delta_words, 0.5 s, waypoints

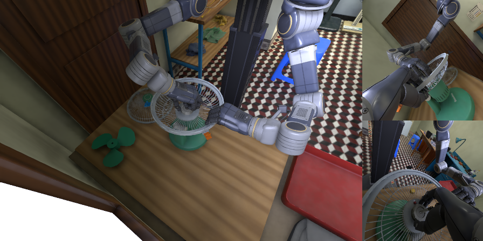R -16 488 403, 0 100 0, 99 0 14, 40, tips 15 17 125, 24 72 126, 6 73 126, -10 40 66, -21 39 59. L 78 486 338, -54 78 32, 62 62 -48, 0, tips 16 -37 124, 21 -49 124, 5 -51 124, -13 -52 123, -27 -64 109. Base. Camera 686, -6 82 57, 100 8 0

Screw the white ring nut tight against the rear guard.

R right 0 cw 14 close 18t501517496i499494498m500493497r500500495l500500496 L right 0 tipaway 0t500470485i498517491m500501500r501503499l500503499 B500500500
